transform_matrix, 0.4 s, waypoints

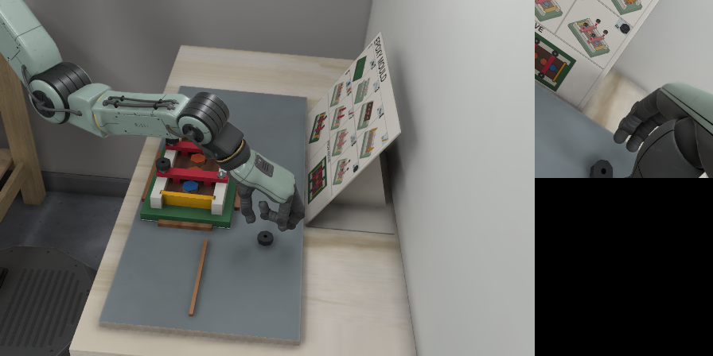R 732 -293 87, 0 1 -100, 99 -11 -1, 44, tips 19 24 149, 31 87 150, 8 88 150, -13 49 80. Base. Camera 681 -1146 892, 4 77 -64, 100 0 7
matrix: 0.113 0.994 -0.005 0.732 0.994 -0.113 0.006 -0.293 0.006 -0.006 -1.000 0.087; gripper: 0.044; thumb: 0.019 0.024 0.149; index: 0.031 0.087 0.150; middle: 0.008 0.088 0.150; ring: -0.013 0.049 0.080
base: 0.000 0.000 0.000

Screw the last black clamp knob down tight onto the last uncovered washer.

matrix: 0.117 0.993 -0.004 0.732 0.993 -0.117 -0.001 -0.292 -0.001 -0.004 -1.000 0.049; thumb: 0.019 0.025 0.149; index: 0.031 0.088 0.150; middle: 0.009 0.088 0.150
